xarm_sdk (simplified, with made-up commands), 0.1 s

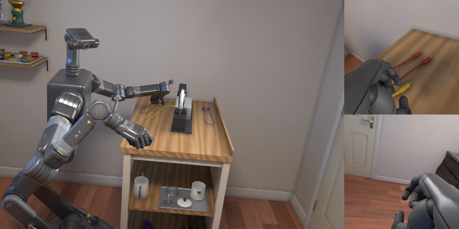R 340 -451 243, 34 26 -91, 88 -43 20, 11, tips 18 28 106, 18 66 108, 6 43 75, -10 40 66, -21 39 59. L 497 633 47, 32 37 -87, 75 -66 -1, 11, tips 17 -28 107, 17 -65 108, 6 -43 74, -10 -40 66, -22 -39 59. Base. Camera 286 -1594 812, 13 93 -35, 99 -10 9
right.set_servo_cartesian([340.2, -450.8, 242.7, 167.4, -21.8, 68.7])
right.set_gripper_position(100)
right.move_thumb(17.5, 28.2, 106.5)
right.move_index(17.8, 65.6, 107.6)
right.move_middle(5.9, 43.4, 74.6)
right.move_ring(-9.9, 39.9, 65.7)
right.move_little(-20.7, 39.1, 59.1)
left.set_servo_cartesian([496.8, 633.5, 47.1, -179.4, -29.1, 48.2])
left.set_gripper_position(98)
left.move_thumb(17.0, -28.3, 106.6)
left.move_index(17.4, -65.5, 108.0)
left.move_middle(6.2, -43.1, 73.7)
left.move_ring(-10.3, -40.3, 65.6)
left.move_little(-21.7, -39.5, 59.4)
base.move(0.0, 0.0, 0.0)

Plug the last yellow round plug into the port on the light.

right.set_servo_cartesian([341.9, -451.2, 243.0, 167.4, -21.8, 69.1])
right.set_gripper_position(99)
right.move_thumb(17.6, 28.2, 106.5)
right.move_index(17.5, 66.2, 108.0)
right.move_middle(5.8, 43.5, 74.7)
right.move_ring(-10.0, 40.0, 65.4)
right.move_little(-21.1, 39.1, 59.0)
left.set_servo_cartesian([494.7, 634.6, 42.0, -180.3, -30.0, 51.7])
left.move_thumb(16.7, -28.4, 106.4)
left.move_index(17.6, -65.6, 108.0)
left.move_middle(6.1, -43.7, 73.2)
left.move_ring(-10.3, -40.1, 65.5)
left.move_little(-21.0, -39.6, 58.9)
base.move(0.1, 0.0, 0.0)
